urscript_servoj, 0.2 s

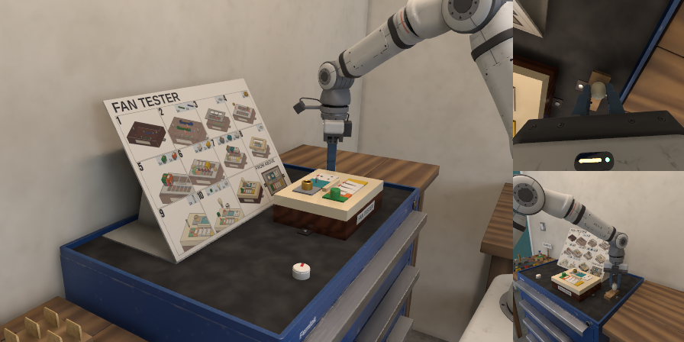R joints 18 27 93 0 60 -48, 589 -167 50, 0 0 -100, 50 -86 0, 24. Torso joints 476. Camera 48 828 389, 59 -75 -30, -78 -62 1
servoj([0.3070, 0.4702, 1.6249, 0.0037, 1.0466, -0.8382])
rq_move(198)
set_torso([0.476])

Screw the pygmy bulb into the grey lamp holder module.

servoj([0.3061, 0.4575, 1.6147, 0.0037, 1.0688, -0.8416])
rq_move(210)
